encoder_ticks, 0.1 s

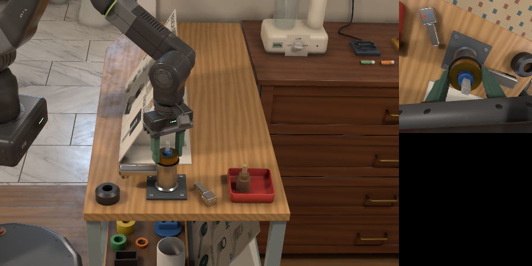R joints 12 46 76 1 58 38, 589 -165 105, 0 0 -100, -77 -63 0, 51. Torso joints 481. Base. Camera 833 -1473 1031, -11 83 -54, 99 16 5
2186,2569,2911,2056,2712,2483,51,481,0,0,2048

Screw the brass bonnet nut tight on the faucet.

2186,2569,2911,2055,2712,2482,62,481,0,0,2048
